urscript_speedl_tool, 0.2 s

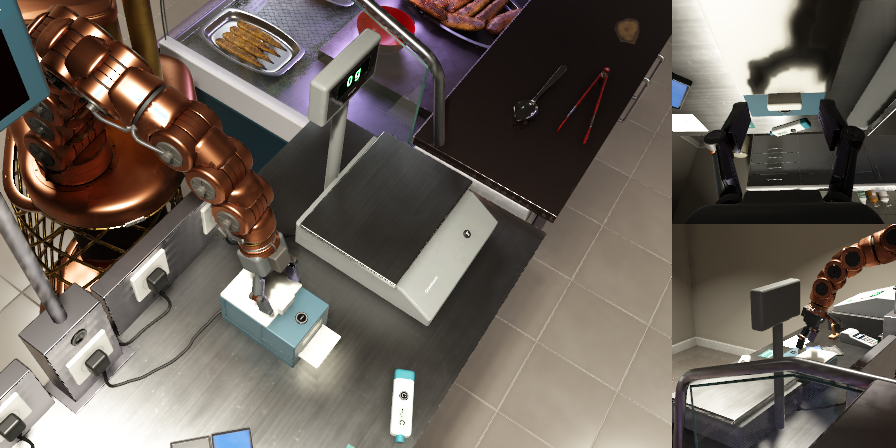R -10 1111 586, 28 94 -20, 57 0 82, 71. Camera 1259, 7 83 55, 100 -8 0

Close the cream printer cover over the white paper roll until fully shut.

speedl(in_tool([-0.002, 0.000, -0.191, 0.01, -0.01, 0.01]), a=5)
rq_move(14)
